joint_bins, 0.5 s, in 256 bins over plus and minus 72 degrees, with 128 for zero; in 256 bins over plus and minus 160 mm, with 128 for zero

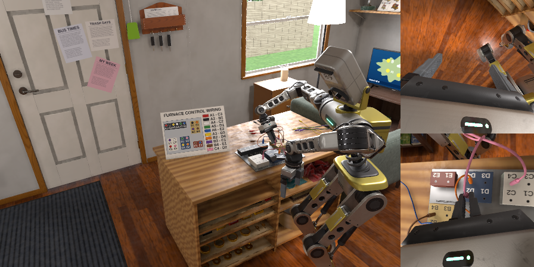R joints 58 88 -81 103 116 -84 -120, 266 -367 101, -36 46 -81, 79 61 0, 11. L joints -49 137 40 130 -79 58 -155, 331 190 170, 0 0 -100, -72 -70 0, 110. Torso joints 359. Base. Camera 703 1233 990, 1 -89 -45, -100 1 -5

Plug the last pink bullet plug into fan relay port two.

125 125 126 125 127 133 125 0 128 128 128 128 128 128 128 255 128 128 128 128
